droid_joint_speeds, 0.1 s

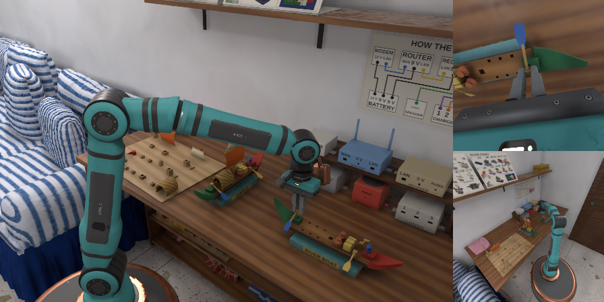R joints 44 6 100 -1 72 -47, 528 -463 888, 0 -3 -100, -5 100 -3, 11. Base. Camera -299 -938 1609, 63 61 -48, 69 -73 -1

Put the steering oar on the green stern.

[0.00, 0.01, 0.03, 0.00, -0.04, 0.00, 1.00, 0.000, 0.000, 0.00]
